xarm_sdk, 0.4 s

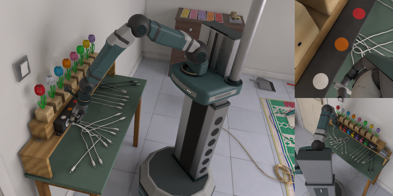R 685 -112 164, 68 31 -66, -48 -50 -72, 0, tips 17 36 106, 19 55 109, 6 45 63. Base. Camera 878 855 1040, -44 -68 -59, -86 50 7
arm.set_servo_cartesian([684.7, -111.8, 163.8, -132.6, -10.9, -55.8])
arm.set_gripper_position(0)
arm.move_thumb(17.0, 35.6, 106.4)
arm.move_index(18.5, 54.9, 109.1)
arm.move_middle(6.4, 44.7, 62.7)
base.move(0.0, 0.0, 0.0)

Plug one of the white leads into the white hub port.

arm.set_servo_cartesian([691.7, -117.0, 164.8, -132.6, -10.9, -56.3])
arm.move_thumb(22.4, 62.7, 86.1)
arm.move_index(25.3, 29.2, 85.8)
arm.move_middle(6.4, 44.6, 63.0)
base.move(0.1, 0.0, 0.0)
